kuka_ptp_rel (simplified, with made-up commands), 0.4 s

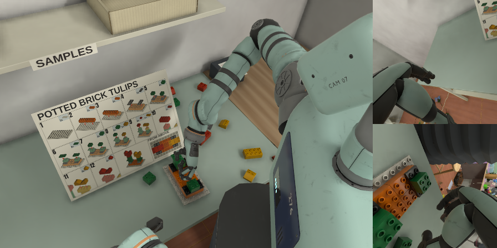R joints 20 82 -61 128 77 -26 -79, 301 -243 849, 59 8 -80, -41 89 -21, 27, tips 13 12 90, 13 67 91, 5 36 62. L joints 70 57 -71 138 79 -112 131, 386 122 1014, 0 0 -100, -100 0 0, 81, tips 13 10 103, 18 -89 104, 3 -90 105. Torso joints 310. Base. Camera 226 253 1630, 7 -66 -75, -99 -16 4

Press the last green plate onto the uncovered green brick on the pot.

R: PTP_REL {A1 -20.37, A2 -4.40, A3 17.83, A4 3.83, A5 -28.74, A6 -1.03, A7 30.84}
R: GRIP(27.0)
L: PTP_REL {A1 -0.01, A2 0.00, A3 0.01, A4 -0.04, A5 -0.01, A6 0.03, A7 -0.05}
